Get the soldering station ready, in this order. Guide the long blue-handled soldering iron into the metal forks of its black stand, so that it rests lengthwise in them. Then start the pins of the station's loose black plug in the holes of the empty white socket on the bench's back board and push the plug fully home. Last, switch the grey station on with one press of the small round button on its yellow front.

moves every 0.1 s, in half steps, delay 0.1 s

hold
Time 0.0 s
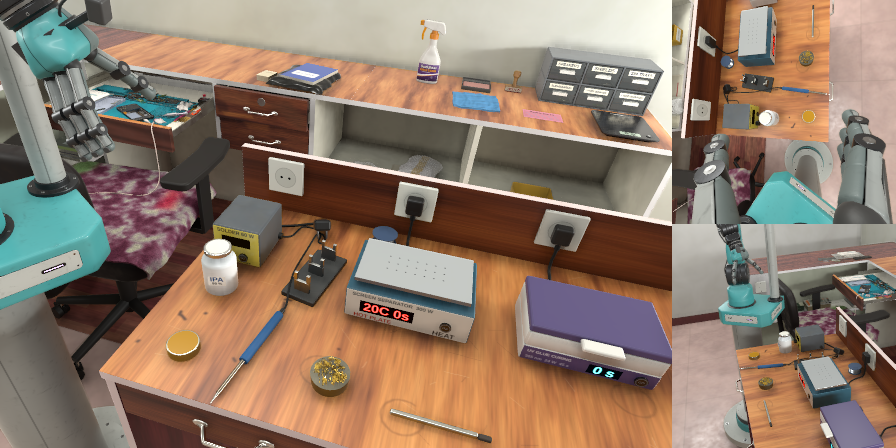C536 R439557379550586509485519403106t500436622i519562623m500562623r481562623

Ri500502499r500502499
Ri500509496r500509496
Ri500512494r500512494
Ri500520488r500520488
hold
Ri500512491r500512491
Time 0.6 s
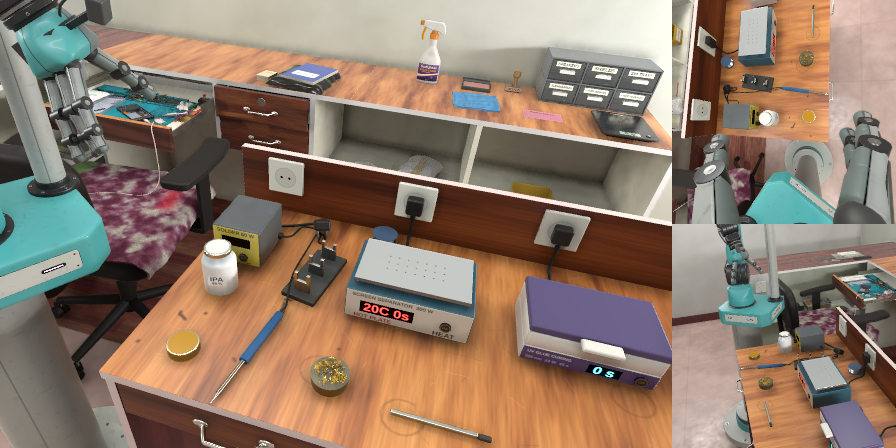C536 R440557379550586509485519403106t500436622i519578615m500562623r481578615

hold
Ri500503497r500503497
hold
R504508499497496501500t500504500m500496500
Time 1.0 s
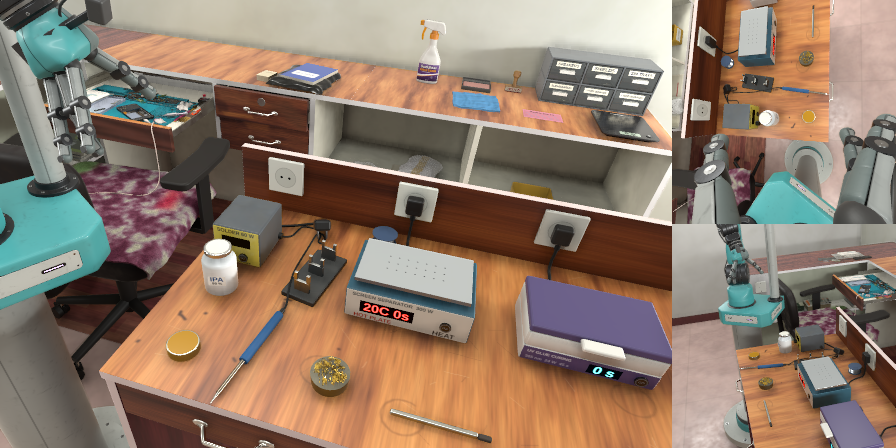C536 R440557379550586509485519403106t500436622i519584610m500562623r481584610

R510520501494492505500t500507500m500493500
R520540502489484509500t500510500m500490500
R529558501483476514500t500511500m500490500
R537570501480470519500t500510499m500489499
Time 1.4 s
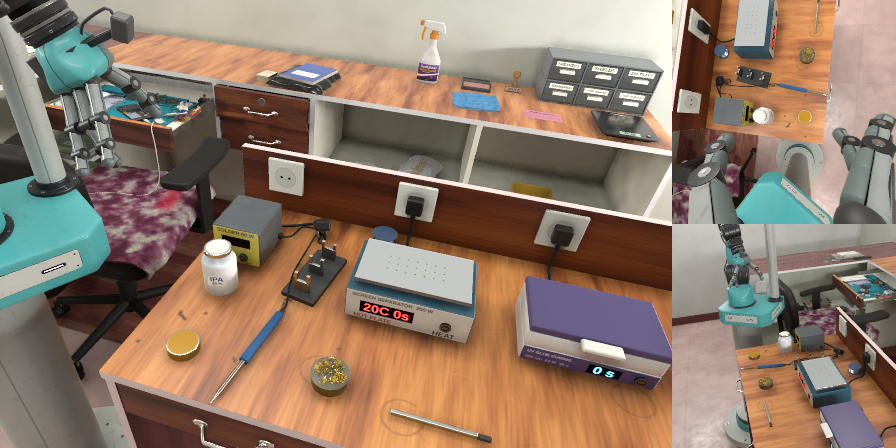C536 R444565379543590507496510401092t500445622i519583611m500552624r481583611

R542580500477466520500t500508499m500489499
R546588501476464522500t500506500m500489500
R546588501475462521500t500506500m500490500
R545586503476462522500t500506500m500489500
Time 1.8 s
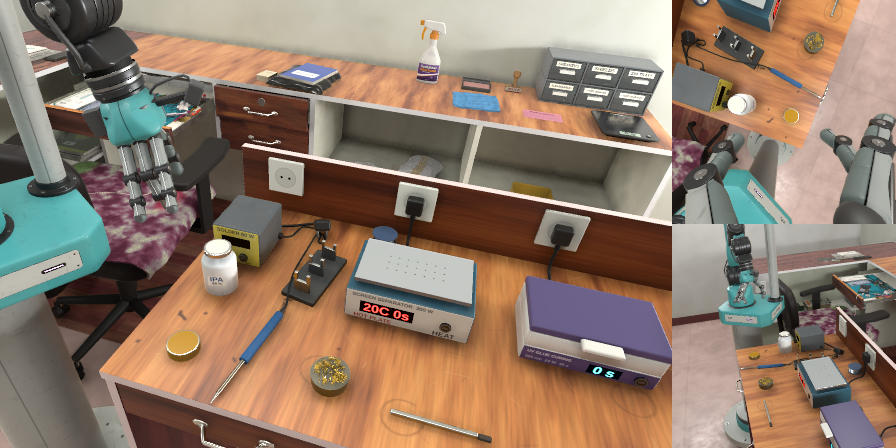C536 R453584379526596500523493403072t500453622i519583611m500540623r481583611

R545588503476460524500t500508500m500488500
R546588501476460524500t500509500m500488500
R546588501478460525500t500509500m500488500
R545588503479462527500t500508500m500489500
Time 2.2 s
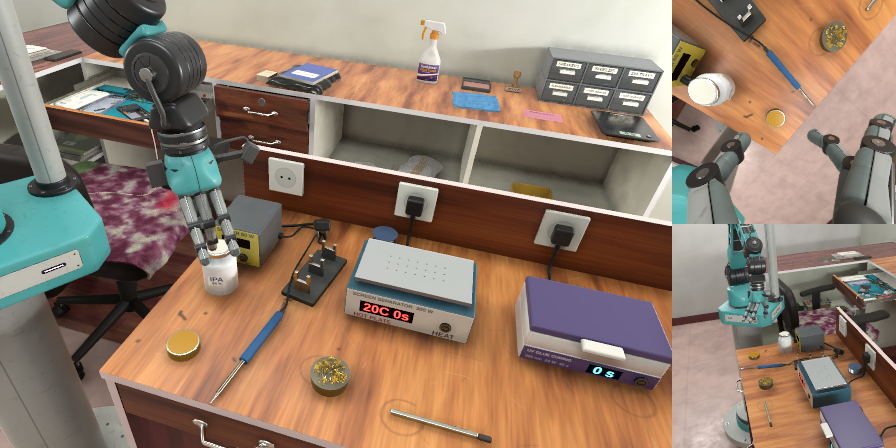C536 R463604379509599488553484417051t500461622i519583611m500527623r481583611

R545588503479460527500t500508500m500495500
R545586503479458527500t500507500m500496500
R547590502479458527500t500508500m500498500
R541582502480462525500t500510500
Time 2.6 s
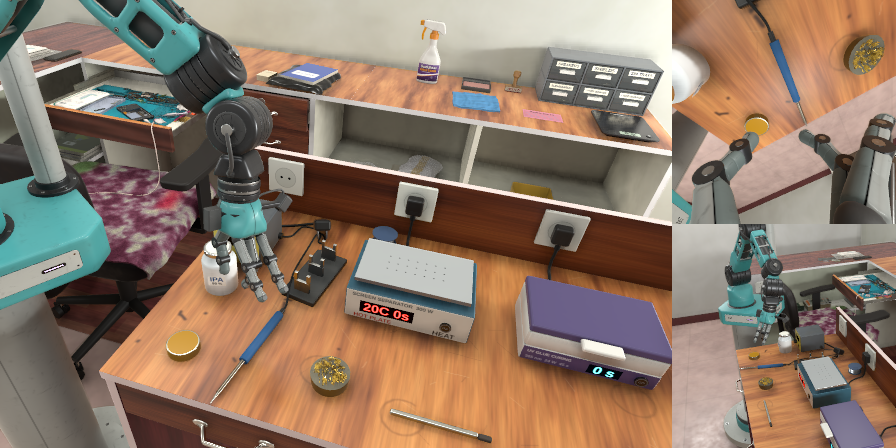C536 R473624380495596472579487440037t500469622i519583611m500520623r481583611

R535572502482466524500t500506500
R529556503486472519500t500509498i500502498m500486496r500502498
R520538502490482512500t500502499i500503497m500499500r500503497
R512522502496490507500t500504500
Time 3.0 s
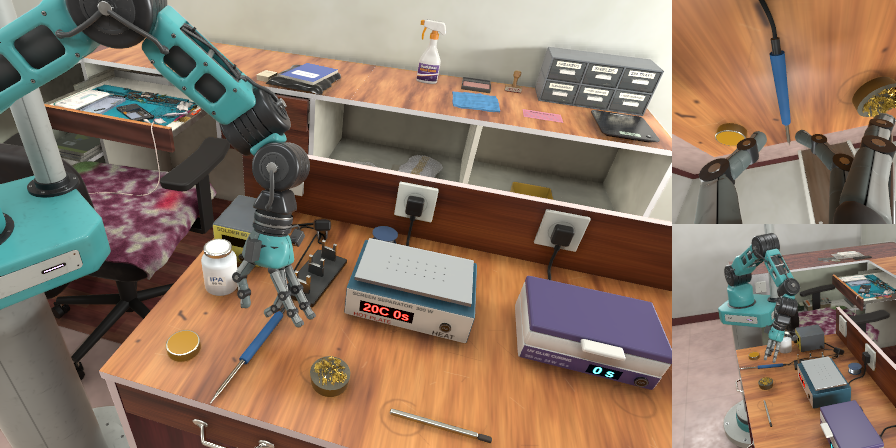C536 R480636380488591460591494459022t500477621i519583611m500513622r481583611

R504508499499496502500t500503500
Rm500504501
Rt500502500
hold
R499506497
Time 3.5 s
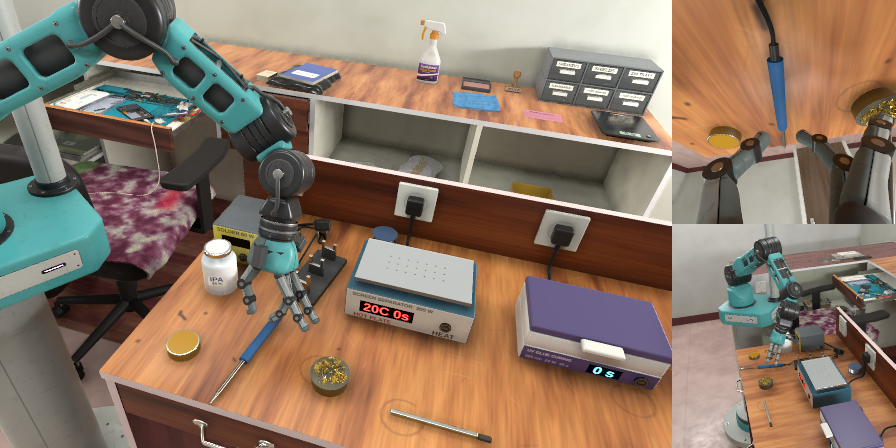C536 R480637380488591459592495461025t500479622i519583611m500519623r481583611

R496518492
R495532488
R494542486
R493542487
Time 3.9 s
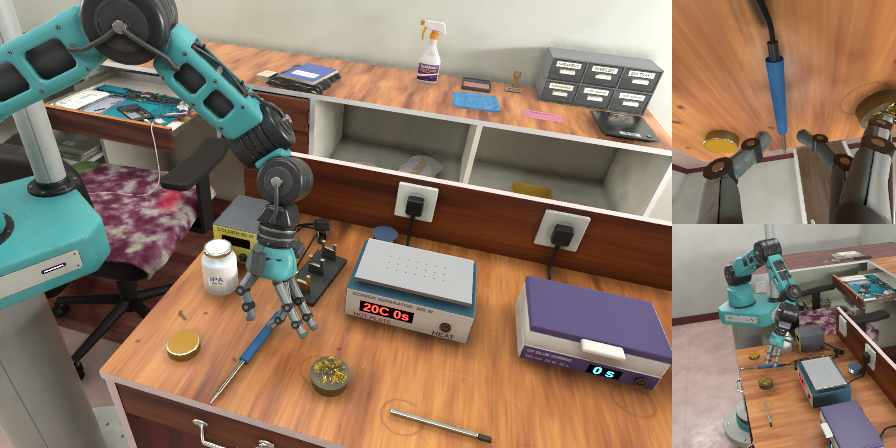C536 R479643378488591460592495461025t500479622i519583611m500519623r481583611

R497532491
R497526495498500499500
R499520497
R500514500
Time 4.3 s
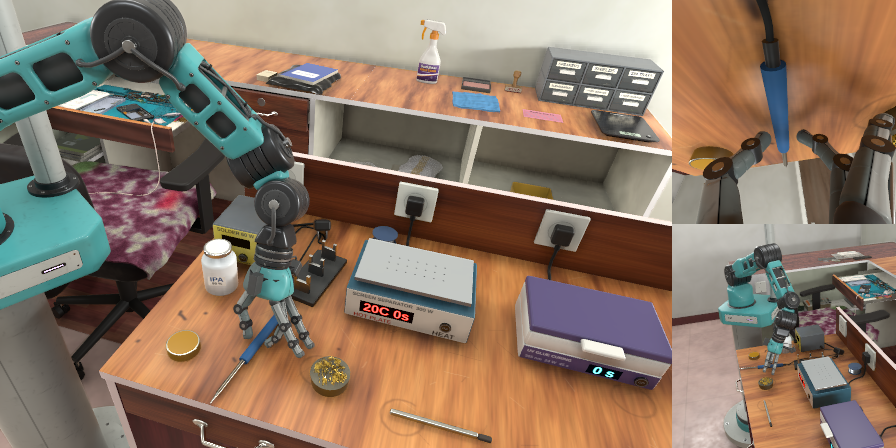C536 R479650377488590459592494461025t500479622i519583611m500519623r481583611

hold
R500504500i500503497m500499500r500503497
Rt500503500m500496500
Rt500504500m500495500
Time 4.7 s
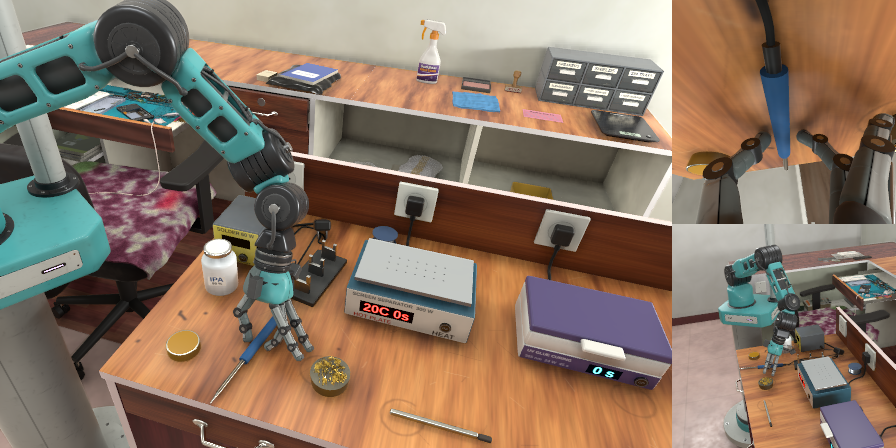C536 R478650376488590459592495461024t500480621i519583611m500518623r481583611

Rm500495500
Rt500504500m500495500
Rt500505500m500495500
Rm500495500
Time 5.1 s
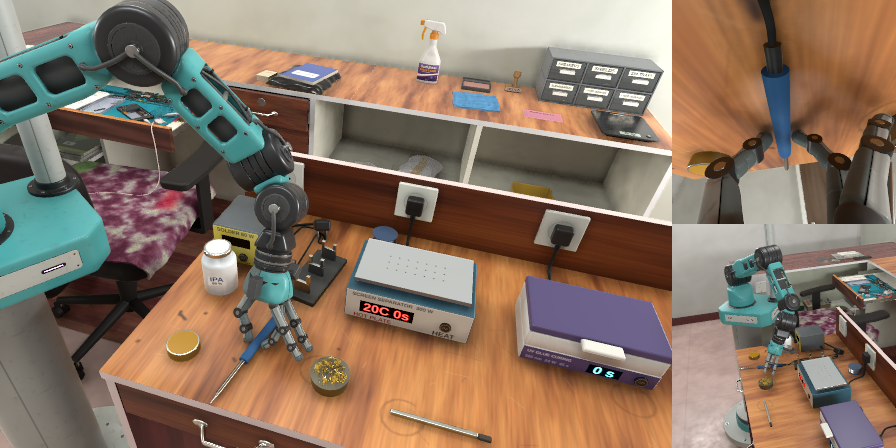C536 R478650377487590459592495461016t500481622i519583612m500513623r481583612

Rt500505500m500494500
Rt500505500m500494500
Rt500503499i500503497m500495498r500503497
Rt500508497i500501499m500489494r500501499
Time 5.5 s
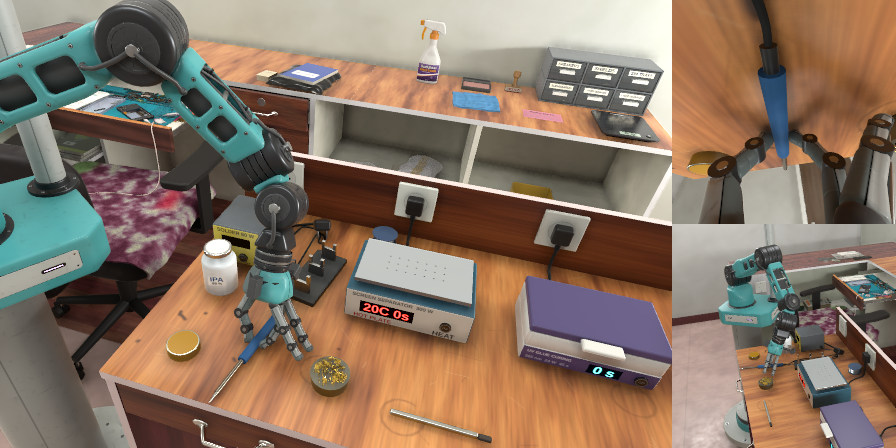C536 R478650377487590459592495461013t500482622i519583612m500510624r481583612

Rt500512495i500498501m500484491r500498501
Ri500496503r500496503
Rt500512496i500496503r500496503
Ri500497502r500497502
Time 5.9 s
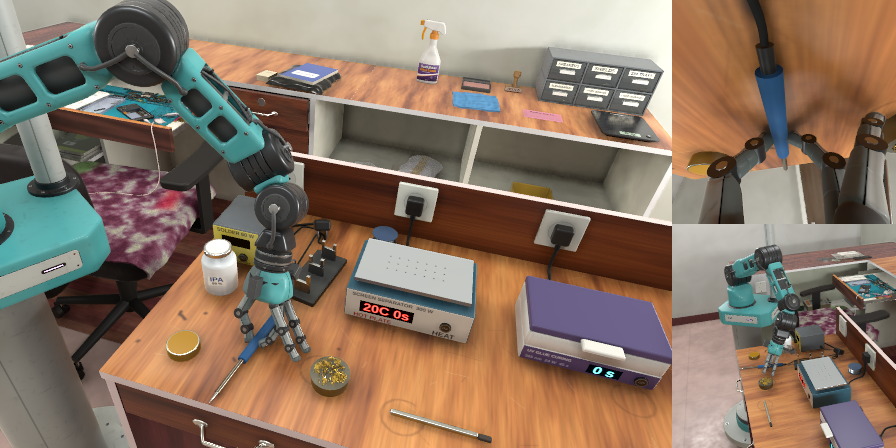C536 R478650377488590459592495461010t500483622i519577616m500508623r481577616

Rt500512496
hold
hold
R503494499
R503478499i500502499r500502499
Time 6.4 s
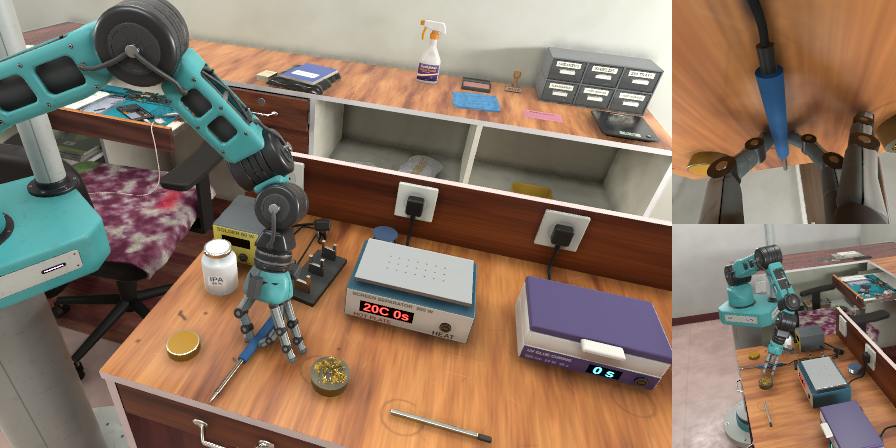C536 R478650377488590459592495461010t500483622i519573619m500508623r481573619

R500454500500498500500t500511496m500487494
R501434504502492501500t500507498m500492497
R503430509505478504500t500506498i500503498m500494498r500503498
R506440514508462507500m500493497
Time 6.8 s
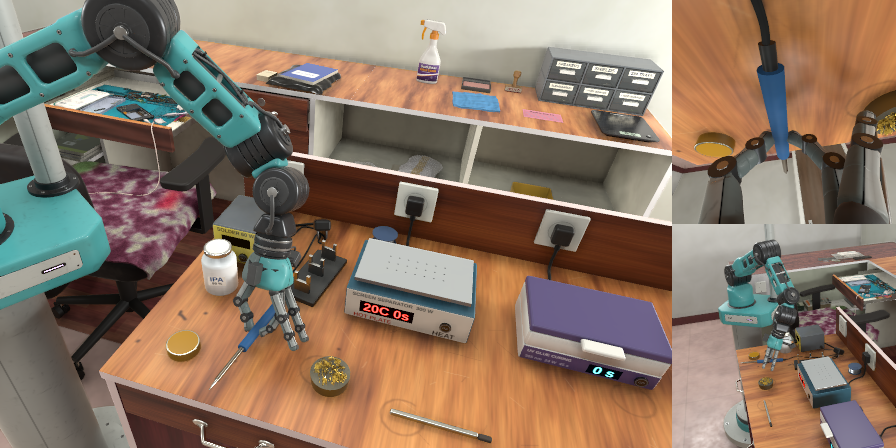C536 R479639377490591459594495465011t500483622i519574618m500509623r481574618

R509452519512450510500t500508497m500490496
R510464522513442512500t500509497m500488495
R510470522511440512500t500510497i500499500m500487494r500499500
R510474522512442510500t500510496m500485493
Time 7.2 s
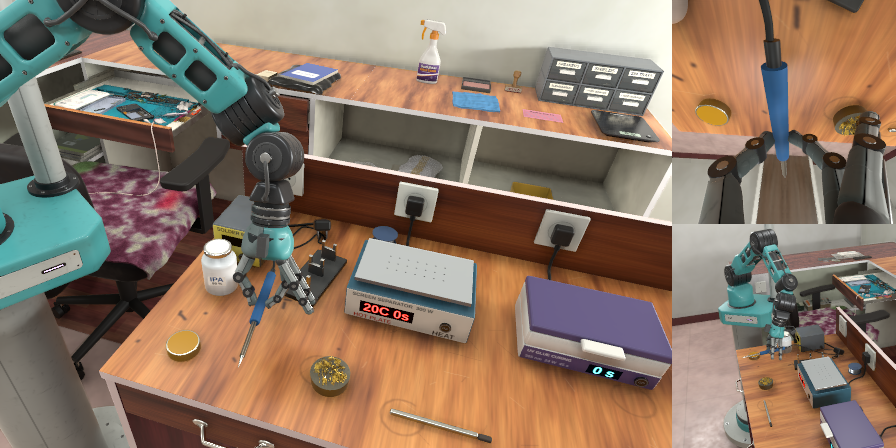C536 R481629381498593464600504504011t500484621i519576617m500509623r481576617

R509474524510440509500t500509497m500486494
R510478522508440507500t500505498m500491496
R512480523507440504500i500504497m500492497r500504497
R510484522503440503500i500505496r500505496
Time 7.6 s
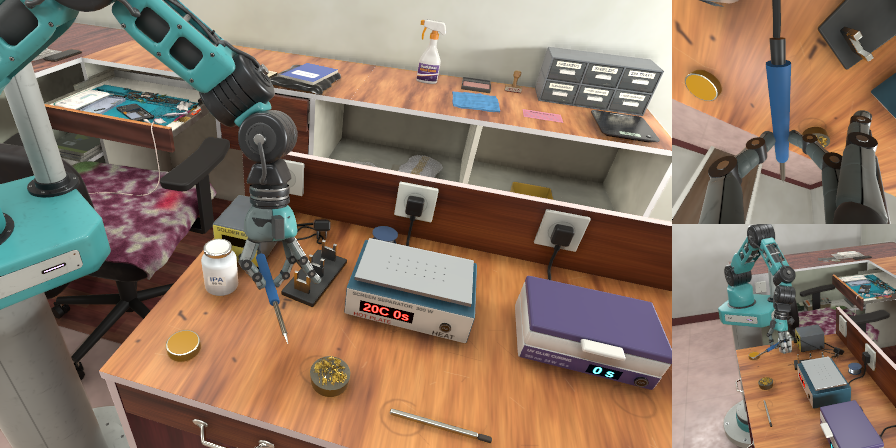C536 R483624387507596472587508549011t500484621i519571620m500509623r481571620

R509486524502438501500t500506498m500490496
R509490524503438499500t500505499i500504497m500493497r500504497
R512492523501438496500t500498502i500515489m500504503r500515489
R512494523499440496500t500500502m500502503
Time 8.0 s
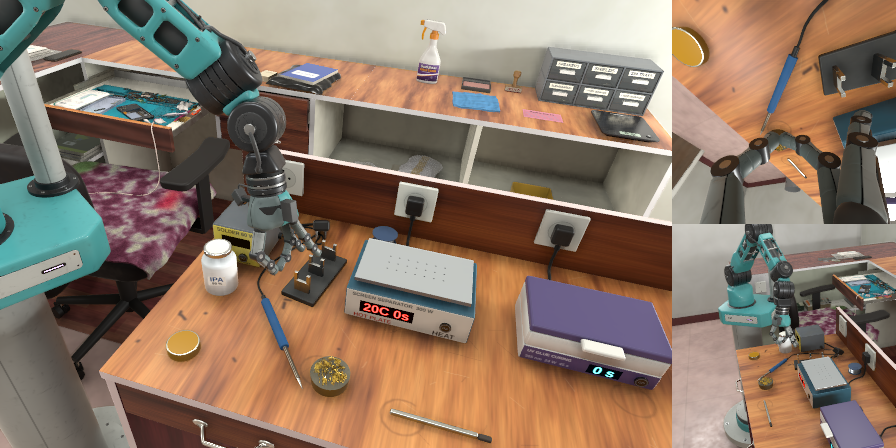C536 R486621392519596479555508583000t500489620i519571620m500501620r481571620

R509494524499440496500t500502502
R509494519499448496500
R503496509501474498500t500505500
Rt500506500m500499500
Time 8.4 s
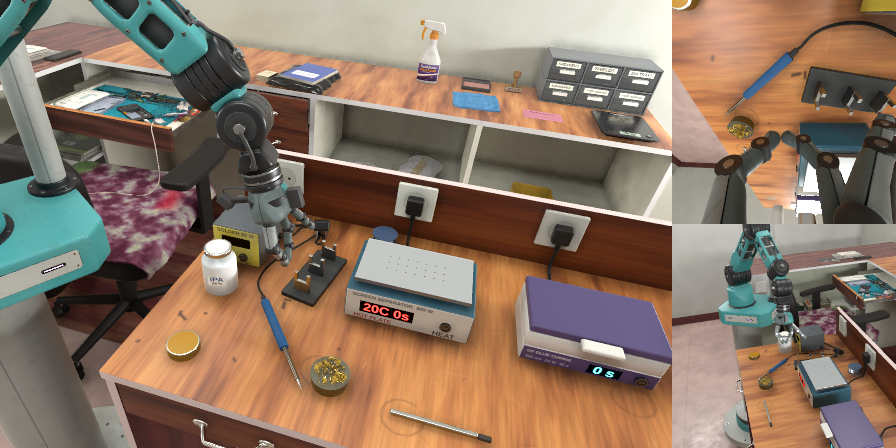C536 R488620397529595488518507598000t500490622i519585610m500504623r481585610

Rt500504500
R500500500500502500500t500502499m500497499
R499500497501510498500t500497499m500501499
R496500492501520496500t500491499m500509499
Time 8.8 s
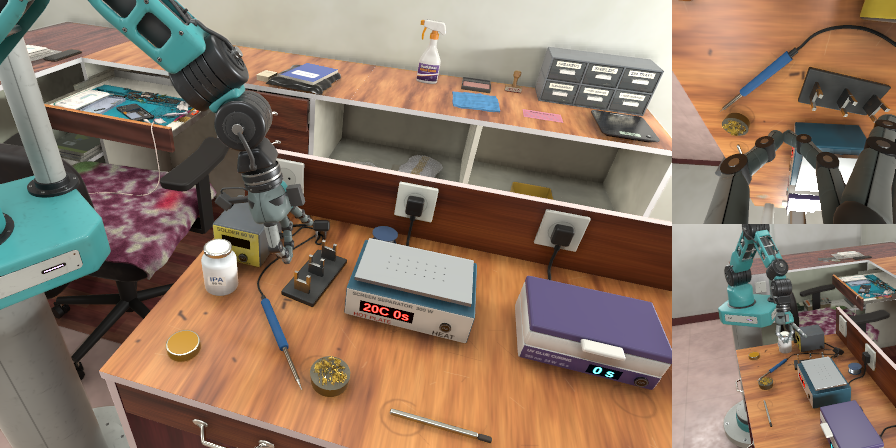C536 R488620397529595488519507598000t500492622i519586609m500504624r481586609

R493502487502534494500t500488500m500514500
R491506487502546494500m500514500
R490516484502554492500t500493500
R489524480504556489500
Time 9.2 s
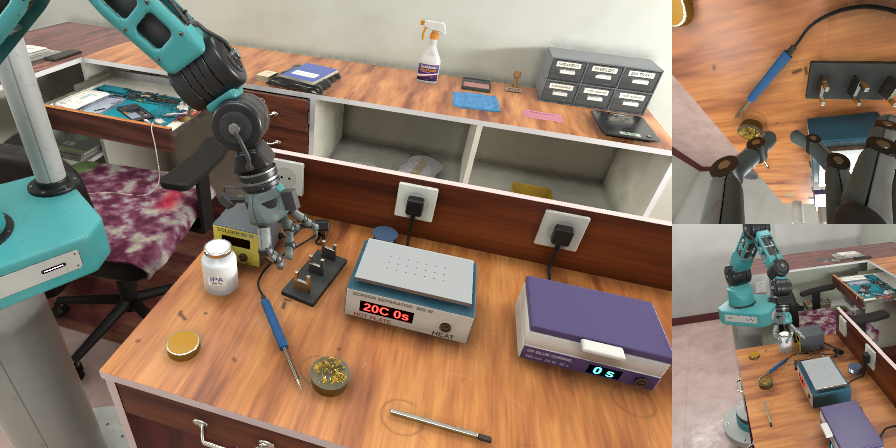C536 R486621394528594481546504589019t500482622i519586609m500516623r481586609

R489534480502558486500
R489544482502558486500
R489548482502552486500
R491548482502544488500
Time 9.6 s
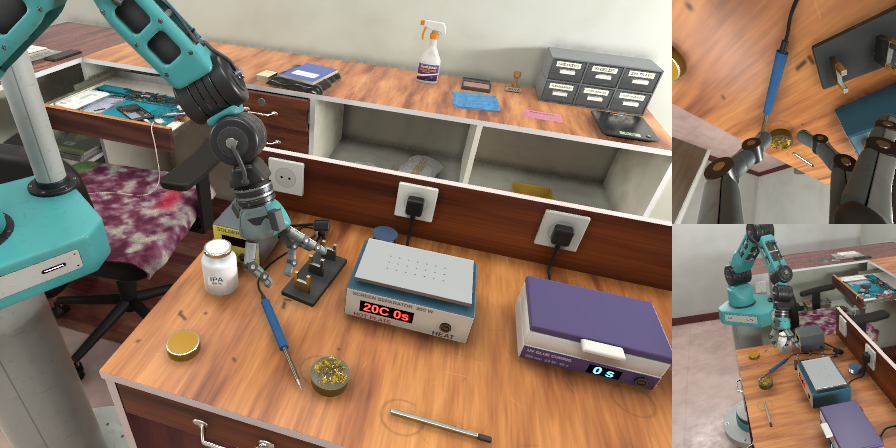C536 R484629389527592471579495561025t500480622i519586609m500519623r481586609

R493538487501534490500
R495526494500522494500
R499512497
hold
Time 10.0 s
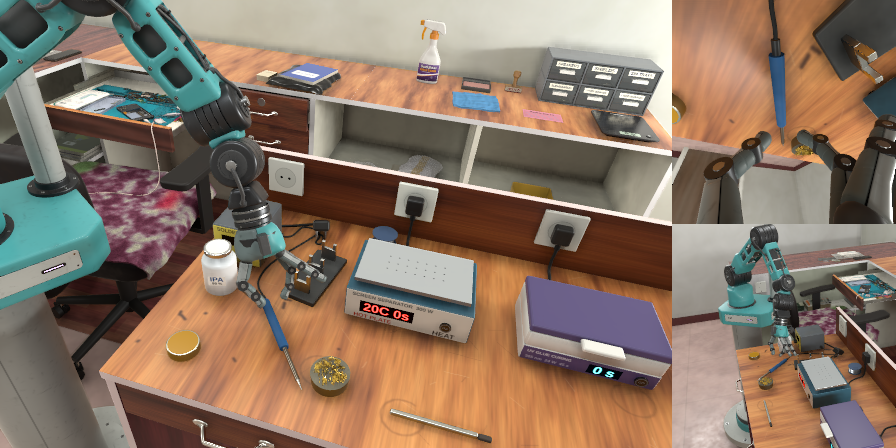C536 R483637387526590466590490542025t500480622i519586609m500519623r481586609

R500500500500500500500
hold
R500502500
R503514497
R506526494
R507538490501500498500
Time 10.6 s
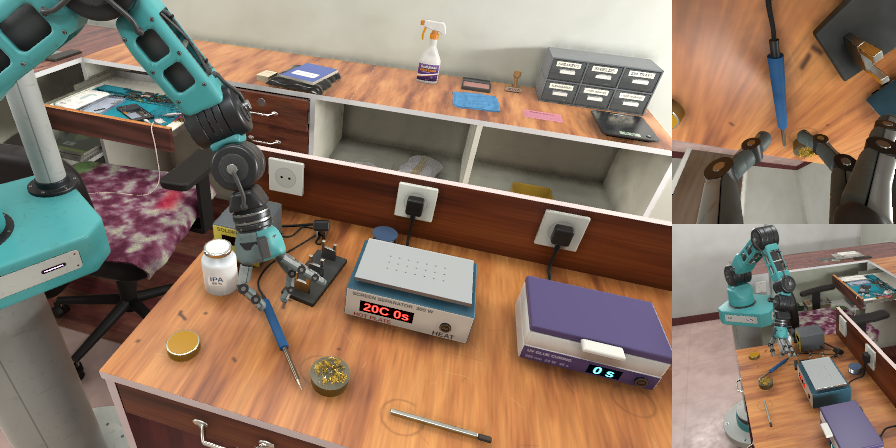C536 R483639387526590466590490542025t500480622i519586609m500519623r481586609

R509544490
R507538492498502499500
R504528495
R503524499
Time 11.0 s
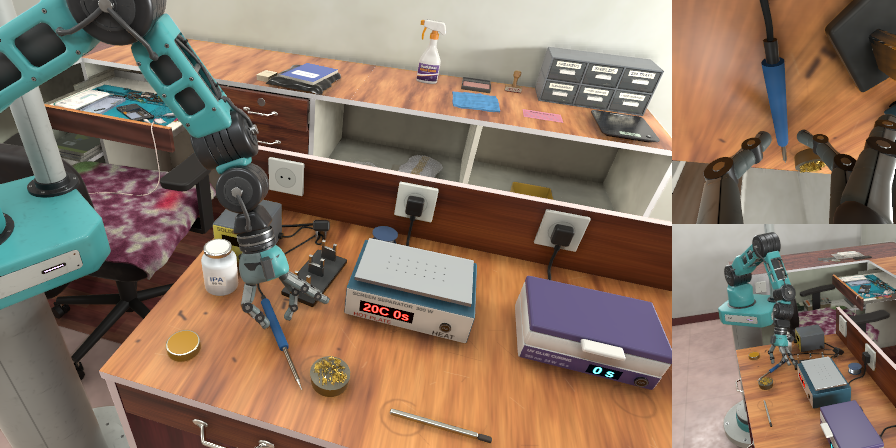C536 R485647385526590465591489541025t500480622i519586609m500519623r481586609

R501518498
R500510500
R500504500
Rt500502500m500498500
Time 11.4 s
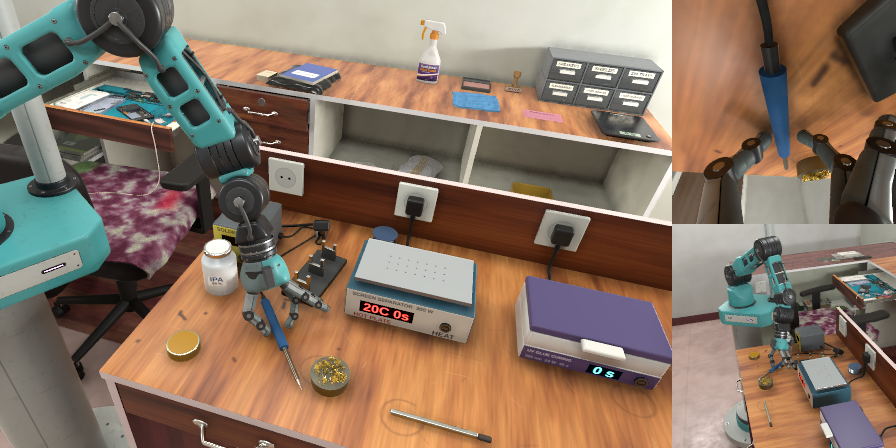C536 R485650384526590465591489541025t500480621i519586609m500519623r481586609

Rt500505500m500495500
hold
Rm500495500
Rt500505500m500495500
Rm500495500
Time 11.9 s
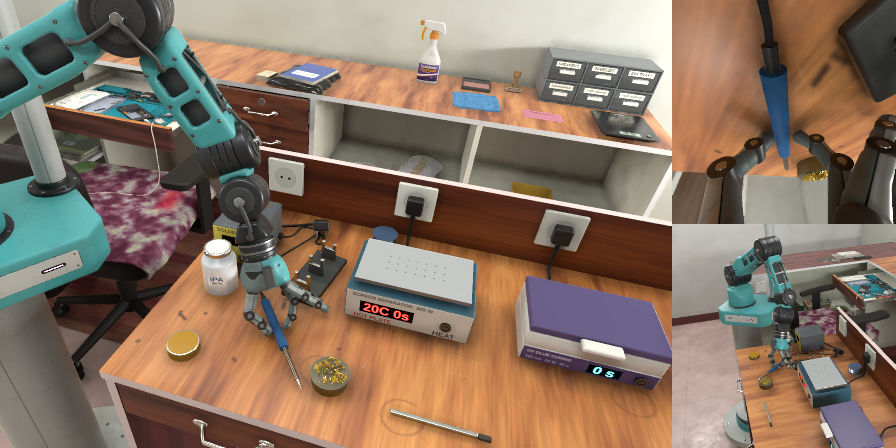C536 R485650384526590465591490541016t500483622i519586609m500514623r481586609

Rt500504500m500495500
Rt500501500m500498499
Rt500506498i500499501m500491496r500499501
Rt500511496i500497503m500484492r500497503
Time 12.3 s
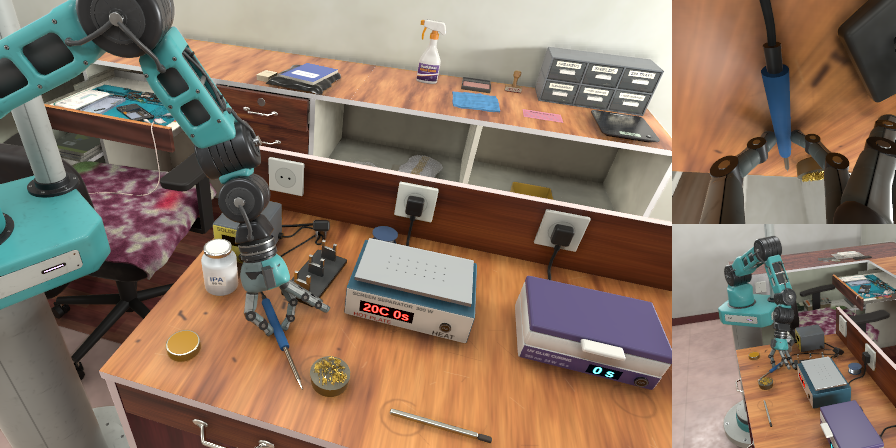C536 R485650384526590465591490541013t500485622i519586609m500512623r481586609

Rt500513494i500494505m500481490r500494505
Ri500493505m500482491r500493505
Rt500513495i500494504r500494504
Ri500495504m500482492r500495504
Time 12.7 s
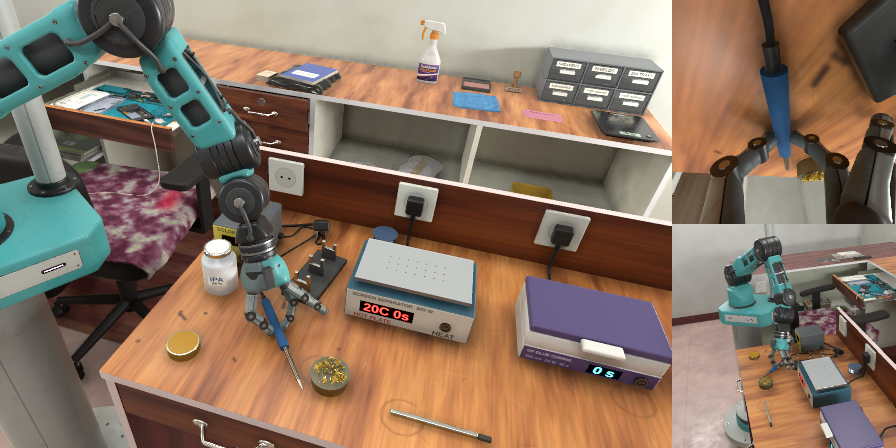C536 R485650384526590465591489541009t500486621i519578615m500510622r481578615

Ri500494504r500494504
R500498500
R500484500
R500466500t500510496i500496502m500484493r500496502
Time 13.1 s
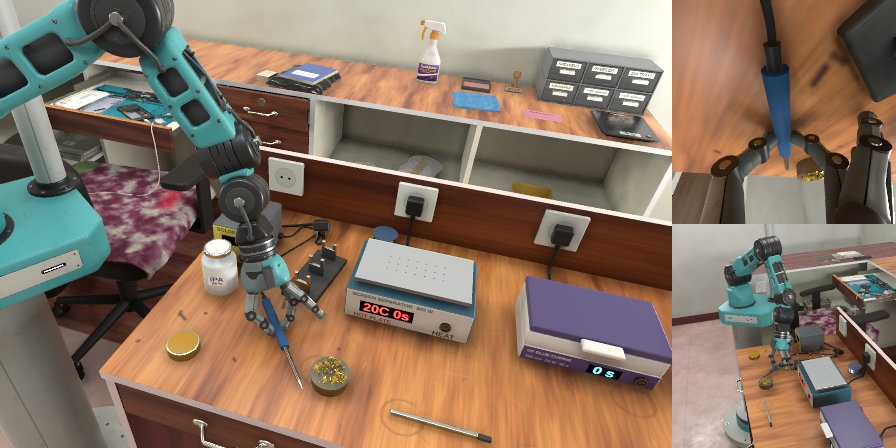C536 R485649384527590465591489541009t500487621i519573618m500511622r481573618

R499444502500496500500t500506497i500496502m500490496r500496502
R502428507501488503500t500505498m500492497
R505426512500472506500i500497501r500497501
R505432516499458510500t500507497i500497501m500490496r500497501
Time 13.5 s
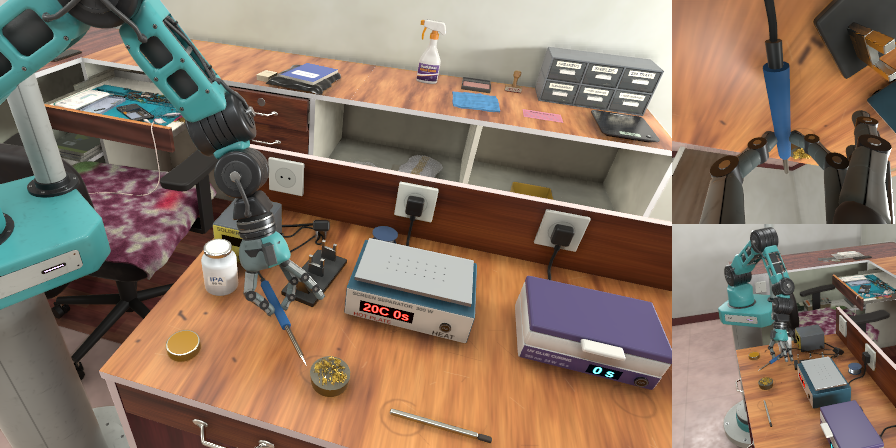C536 R485635386528590468586491551010t500486621i519569620m500511623r481569620

R508440521498448512500t500508497i500497501m500488495r500497501
R509452524498444512500t500508497m500489495
R509462524499444510500t500507498i500498501m500491496r500498501
R509468524498442508500t500497503i500520487m500506504r500520487
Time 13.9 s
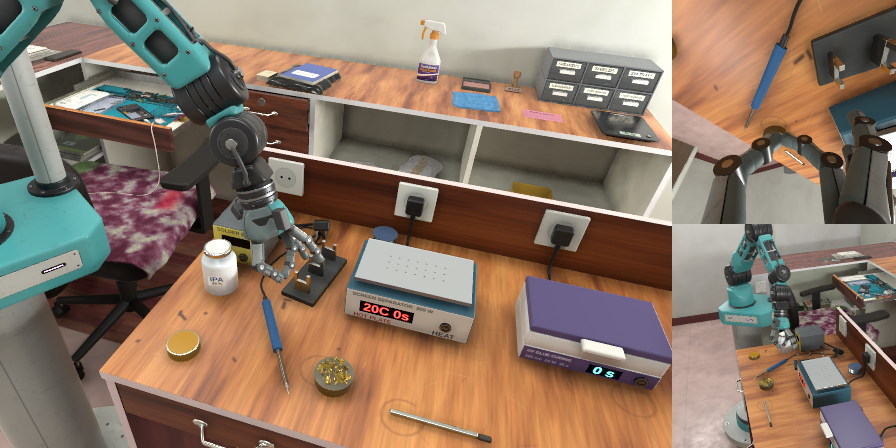C536 R487623391531593479558498581000t500492619i519566621m500502619r481566621

R509476524496442505500t500500503i500520487m500502504r500520487
R509486524497442503500t500501502m500501503
R508494521497448501500t500504501m500497501
R503500511498470499500t500505500
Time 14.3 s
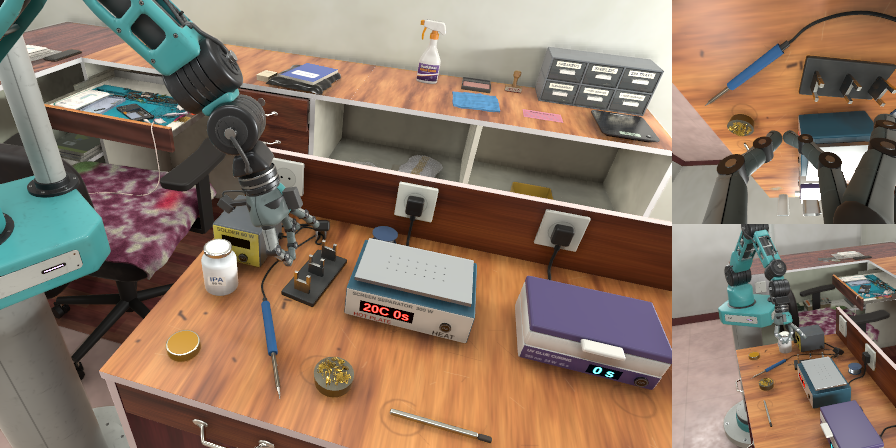C536 R489620397536593491519502598000t500491622i519585609m500505623r481585609

Rt500505498i500500501m500492497r500500501
R500500500t500510495i500495504m500484492r500495504
R500500500t500508496m500487493
R499500497500508500500t500503498i500499501m500493496r500499501
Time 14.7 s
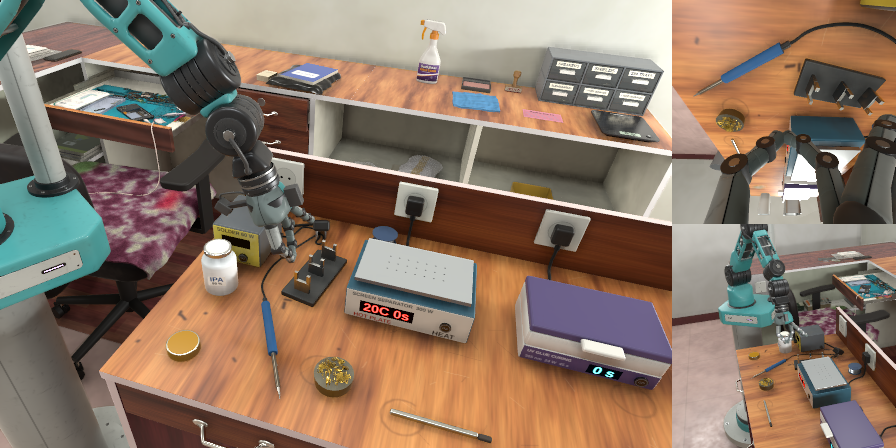C536 R489620397536593492515502599000t500494622i519581613m500503623r481581613

R495500494502518501500t500493500m500506499
R492502491502530501500t500486500i500504497m500515500r500504497
R490504486501542503500t500486500i500503497m500516500r500503497
R488508484502550501500i500503497r500503497
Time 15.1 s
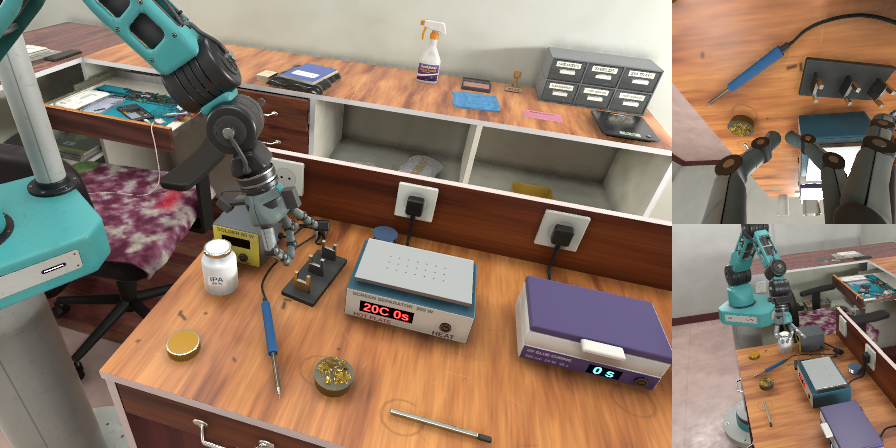C536 R488620395533593486536501593014t500484622i519583611m500513623r481583611

R487514481503556499500t500494500i500503497r500503497
R485520481501558498500t500498500i500502498m500502500r500502498
R487526481499558497500
R487534481497558495500
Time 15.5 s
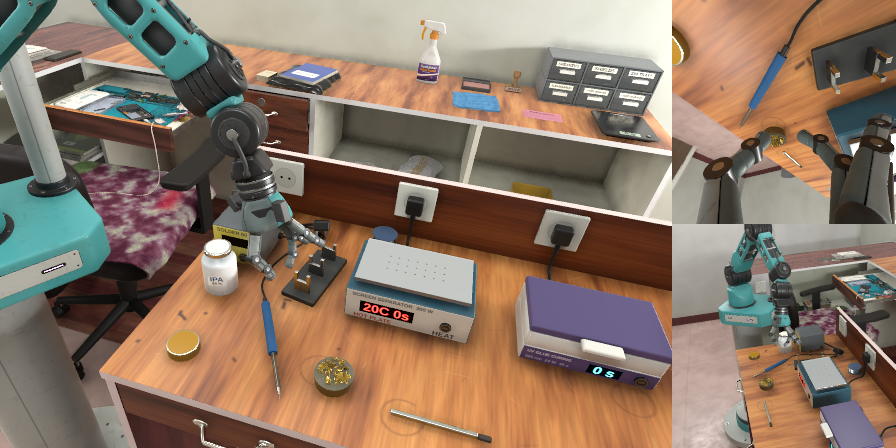C536 R484625390525593474573500569026t500479622i519582612m500520623r481582612

R489540482496556492500i500502498r500502498
R489542482496552492500i500502498r500502498
R488542484496546492500i500502498r500502498
R491532489497534495500
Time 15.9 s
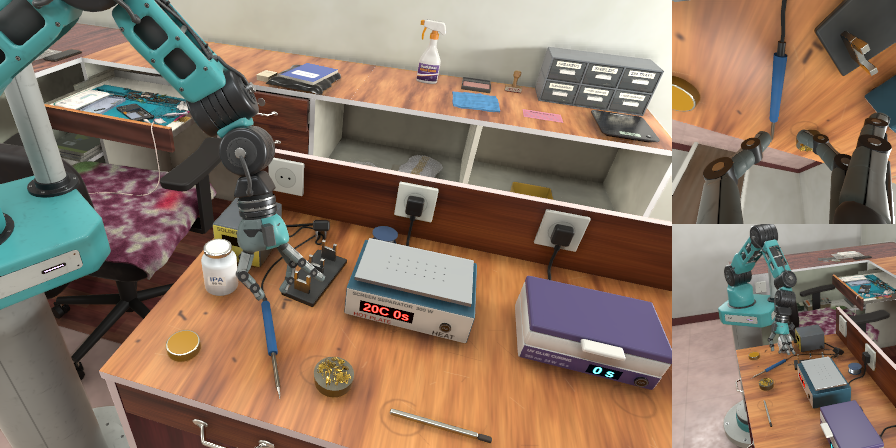C536 R482634386518591463594496535026t500479622i519580614m500520623r481580614

R495522494497522495500i500504497r500504497
R497512497
R498504499500502500500
Ri500503497r500503497
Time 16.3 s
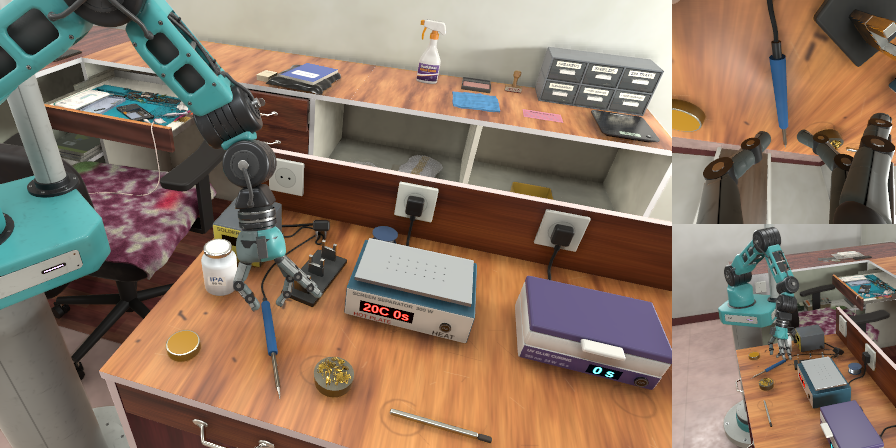C536 R481637385515590460597495525026t500479622i519583611m500520623r481583611

R500500500500500500500i500503497r500503497
hold
R503512497i500502498r500502498
R504526493
R505538489
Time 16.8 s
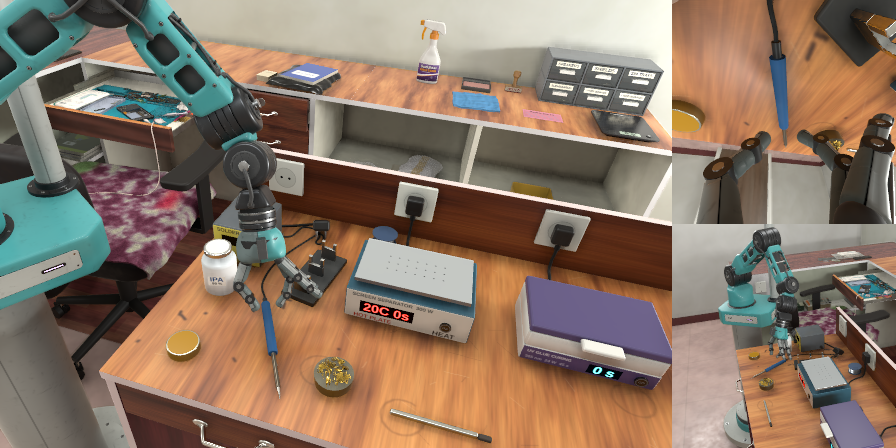C536 R481639385515590460597495525026t500479622i519582612m500520623r481582612

R508546488i500502498r500502498
R505544489i500504496r500502498
R504532495r500502498
R501524498500502500500
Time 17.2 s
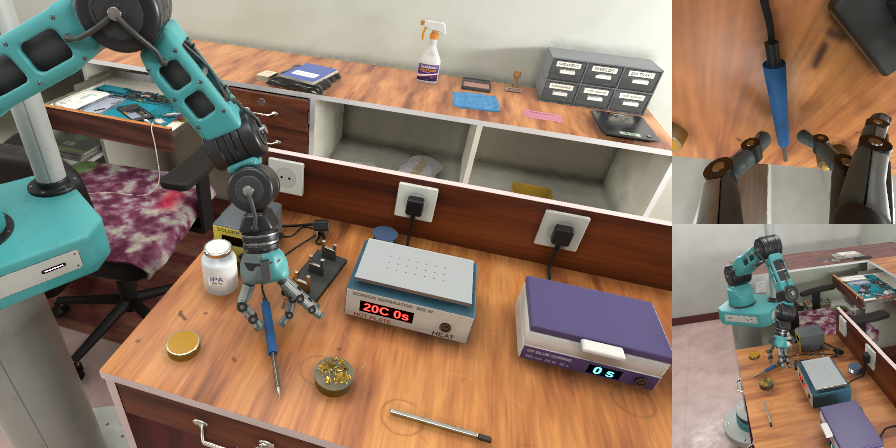C536 R483648382515590460597495525026t500479622i519582613m500520623r481581613

R501520498
R501512498
Rt500501500m500499500r500506495
Rt500504500m500496500
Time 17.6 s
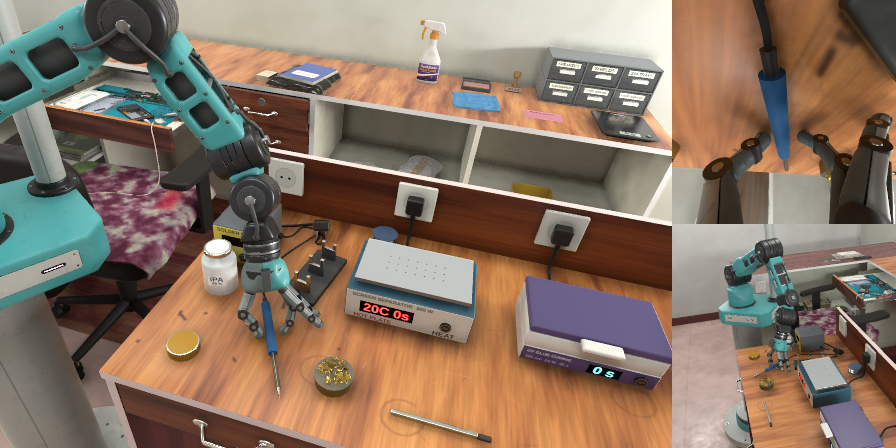C536 R483650382515590460597495524025t500479621i519582612m500519623r481580614

hold
Rm500496500
Rt500504500m500496500
Rm500496500
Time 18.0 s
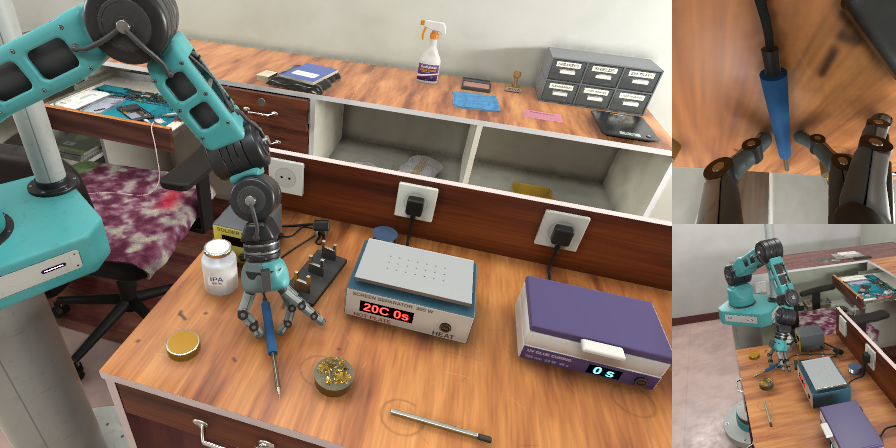C536 R482650382514590460597496524021t500480621i519582612m500516623r481586609

Rt500504500m500496500
Rm500495500
Rt500504500m500495500
Rm500495500
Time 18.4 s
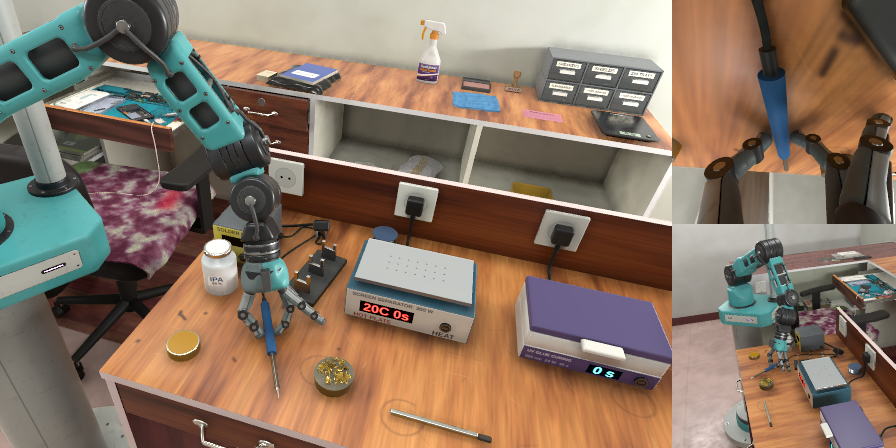C536 R482650382514590460597496524016t500481622i519582612m500511623r481586609

Rt500502500m500495500
Rm500498499
Rt500505499i500503497m500493497r500499501
Rt500509497i500499500m500489494r500496503
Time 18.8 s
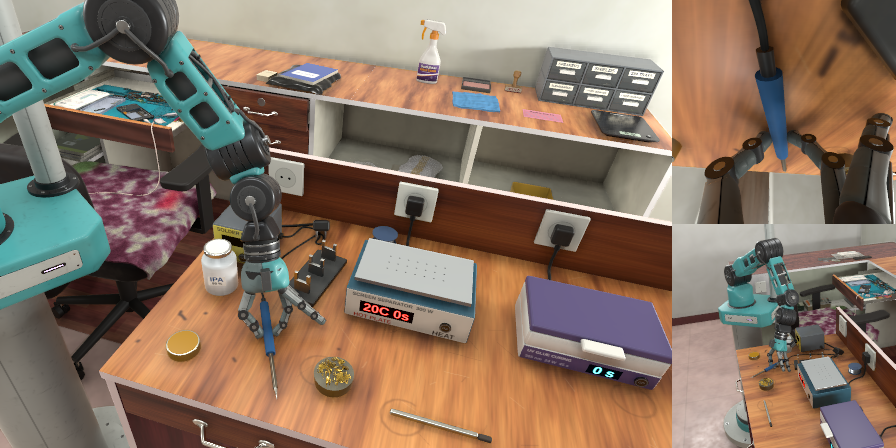C536 R482650382514590460597496524013t500480622i519582612m500508623r481586609

Rt500510497i500497502m500488494r500493506
Ri500496503
Ri500497502r500495504
Rr500495504
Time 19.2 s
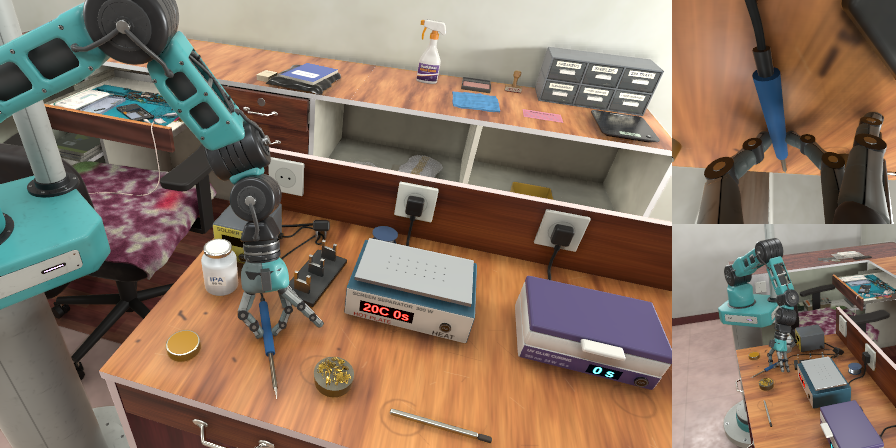C536 R482650382514590460597496524011t500481621i519576617m500507622r481580614

Rr500495503
Ri500501499
R500502500
R498494499r500495503
R498482499i500503498r500494503
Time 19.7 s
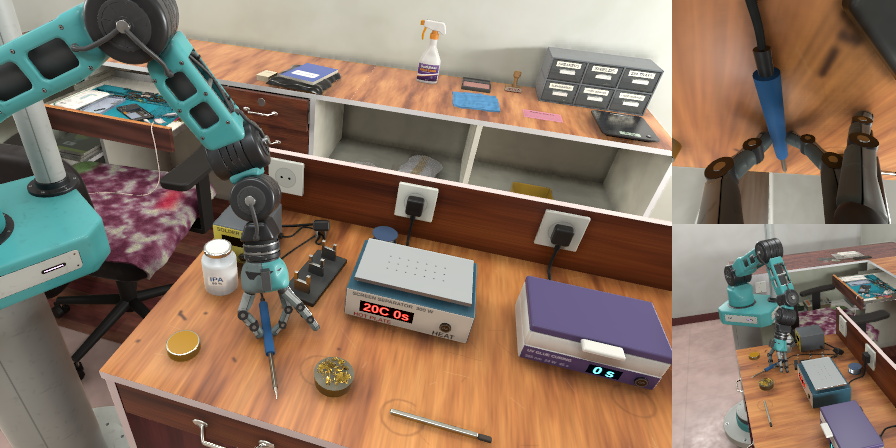C536 R482650382514590460597495524011t500481621i519571620m500507622r481574617

R498470499t500507498m500494498r500494503
R498466499t500504499i500505497m500497499r500497501
R500468500i500506496r500501500
R502480501i500506496m500495498r500503498
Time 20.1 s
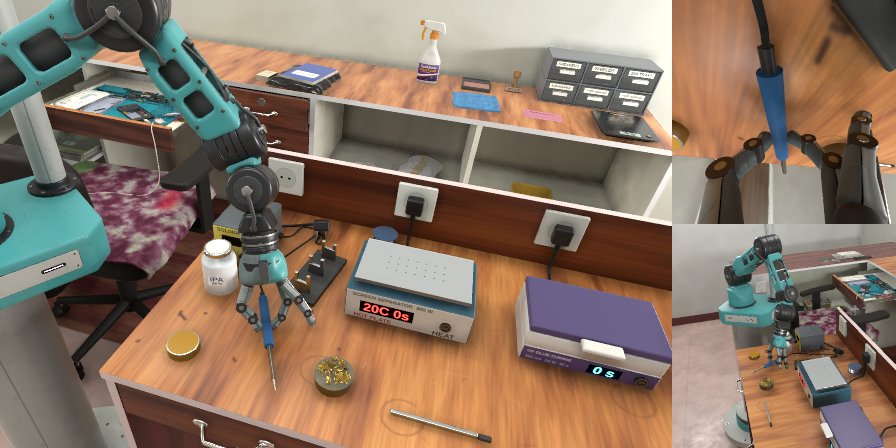C536 R482644382515590460597495524012t500482621i519573619m500508623r481568620

Ri500505496r500504498
R500498500
hold
hold
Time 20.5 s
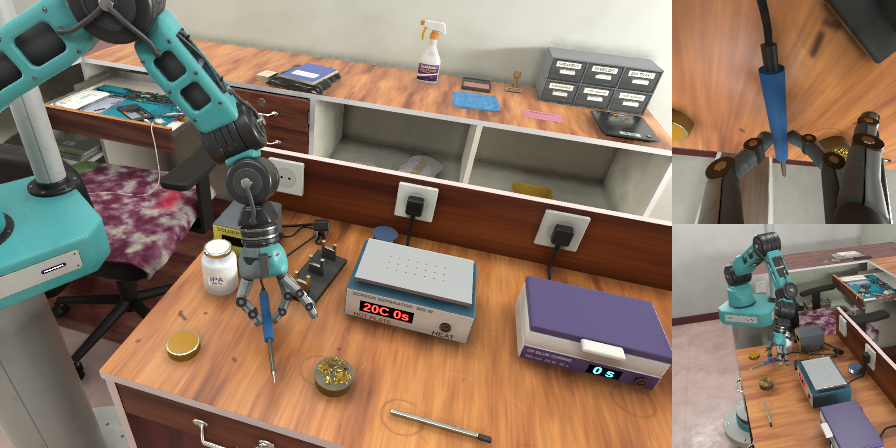C536 R482642382515590460597495524012t500482621i519575617m500509623r481572618

R496500492500502500500
R491502482500506500500
R484502470500512500500i500505497r500501499
R480500464500516500500
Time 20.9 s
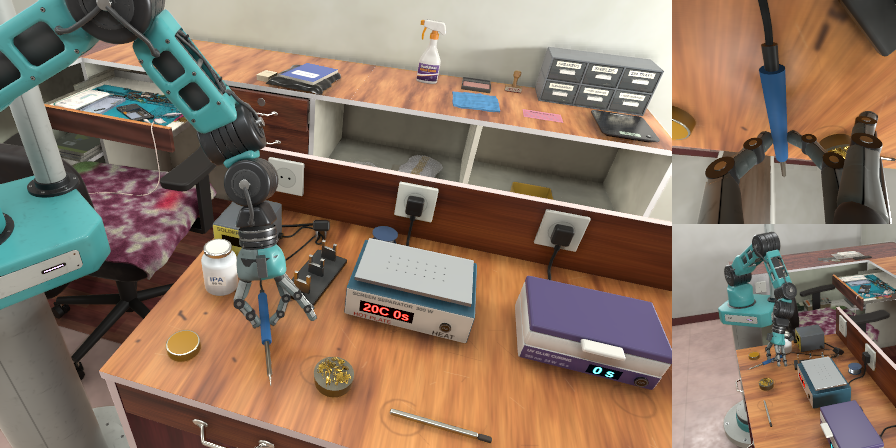C536 R481643379514590460598495521012t500482621i519575618m500509623r481573618

R478500462500516500500
R479502460500516500500
R479502460500516500500
R477500459500516500500
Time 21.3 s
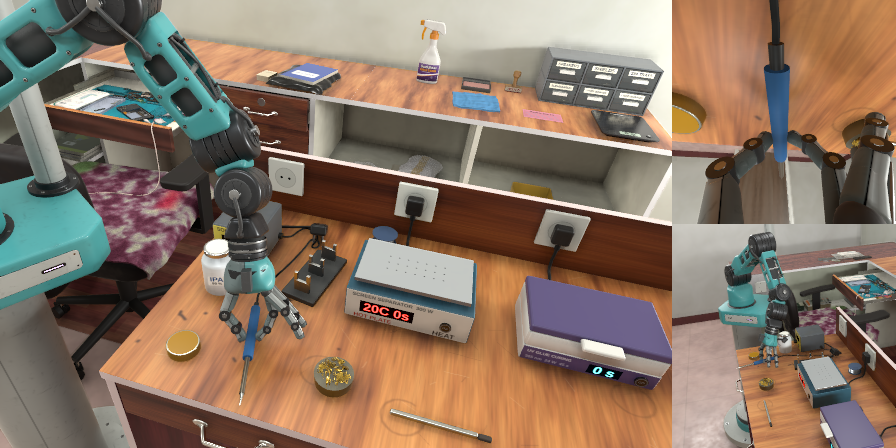C536 R476643371509591458599495509012t500482621i519579614m500509623r481574617

R477500459500516500500i500499501
R480502462500516500500
R484502470500514500500
R488500477500508500500i500500499
